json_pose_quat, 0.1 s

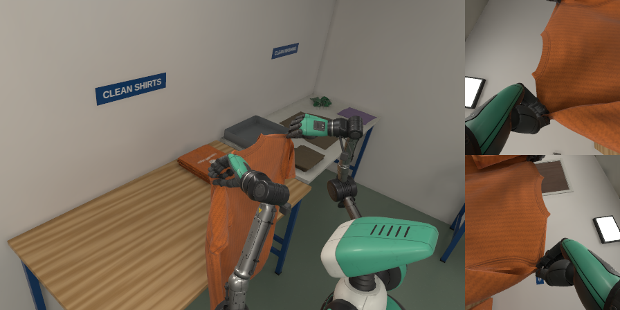R 491 -189 1428, 77 -16 -62, 47 79 38, 0, tips 15 43 125, 21 55 127, 5 43 123, -12 47 122, -28 49 110. L 491 221 1432, 76 18 -62, -50 78 -38, 0, tips 14 -38 125, 20 -52 126, 4 -50 126, -12 -47 122, -27 -49 110. Base. Camera 38 823 1964, 49 -71 -51, -78 -62 11
{"right": {"position": [0.491, -0.189, 1.428], "rotation": [0.432, 0.314, 0.843, 0.065], "gripper": 0.000, "thumb": [0.015, 0.043, 0.125], "index": [0.021, 0.055, 0.127], "middle": [0.005, 0.043, 0.123], "ring": [-0.012, 0.047, 0.122], "little": [-0.028, 0.049, 0.110]}, "left": {"position": [0.491, 0.221, 1.432], "rotation": [0.432, -0.326, 0.839, -0.059], "gripper": 0.000, "thumb": [0.014, -0.038, 0.125], "index": [0.020, -0.052, 0.126], "middle": [0.004, -0.050, 0.126], "ring": [-0.012, -0.047, 0.122], "little": [-0.027, -0.049, 0.110]}, "base": [0.000, 0.000, 0.000]}

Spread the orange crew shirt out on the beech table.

{"right": {"position": [0.494, -0.189, 1.427], "rotation": [0.431, 0.314, 0.843, 0.064], "thumb": [0.019, 0.076, 0.108], "index": [0.019, 0.034, 0.117], "middle": [0.005, 0.038, 0.120], "ring": [-0.012, 0.046, 0.122]}, "left": {"position": [0.495, 0.221, 1.431], "rotation": [0.431, -0.327, 0.839, -0.058], "thumb": [0.019, -0.073, 0.109], "index": [0.019, -0.031, 0.117], "middle": [0.005, -0.039, 0.121], "ring": [-0.012, -0.046, 0.122], "little": [-0.027, -0.049, 0.109]}, "base": [-0.006, 0.000, -0.001]}
